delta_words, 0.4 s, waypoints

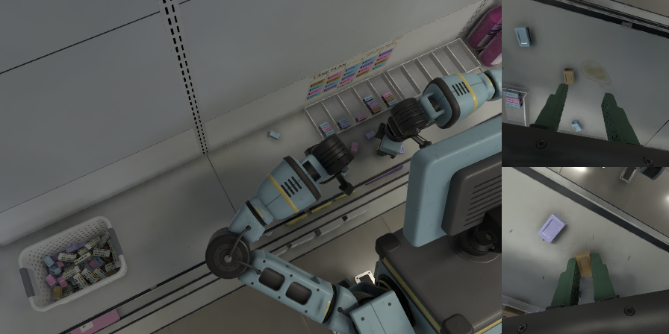R 395 1118 455, 0 100 0, -39 0 -92, 16. L 169 1040 361, -8 98 17, -89 1 -46, 44. Base. Camera 2136, 1 94 34, 100 -1 0

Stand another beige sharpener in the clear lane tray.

R left 3 up 36 away 1 tipnear 4 cw 1 tipleft 2 close 4 L right 20 away 10 tipaway 4 cw 7 tipright 2 B500500500
